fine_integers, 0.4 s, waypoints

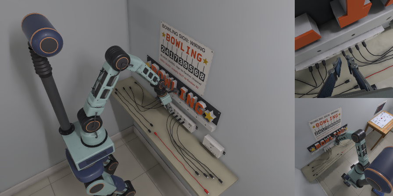R 556 -21 141, 36 -6 -93, -17 -99 -1, 22. Base. Camera -145 -784 1205, 41 60 -68, 83 -56 1
55608,-2079,14139,30520,-2596,5732,2203,0,0,0

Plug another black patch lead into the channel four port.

50730,285,13145,28135,-9795,5260,2150,-5,1,0
